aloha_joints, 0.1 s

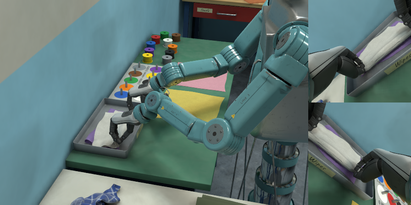R joints 30 10 -45 82 -12 -62 53, 550 -86 32, 19 -1 -98, 98 -5 19, 0, tips 15 35 123, 21 50 124, 3 46 124. L joints 34 17 -50 82 -2 -57 51, 562 106 32, 19 0 -98, -98 5 -19, 0, tips 16 -41 123, 21 -53 125, 4 -42 123. Torso joints 389. Base. Camera 229 1361 917, 15 -86 -49, -98 -18 2
[0.600, 0.296, -0.877, 1.433, -0.036, -0.988, 0.891, 0.00, 0.016, -0.041, 0.123, 0.021, -0.053, 0.125, 0.004, -0.042, 0.123, 0.522, 0.170, -0.784, 1.437, -0.205, -1.086, 0.923, 0.00, 0.015, 0.035, 0.123, 0.021, 0.050, 0.124, 0.003, 0.046, 0.124, 0.389, 0.000, 0.000, 0.000]

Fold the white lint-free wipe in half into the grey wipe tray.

[0.598, 0.298, -0.874, 1.437, -0.024, -0.992, 0.887, 0.00, 0.017, -0.052, 0.118, 0.020, -0.044, 0.121, 0.005, -0.042, 0.122, 0.524, 0.170, -0.782, 1.439, -0.192, -1.099, 0.913, 0.00, 0.017, 0.050, 0.118, 0.020, 0.043, 0.121, 0.005, 0.042, 0.122, 0.389, 0.000, 0.000, 0.000]
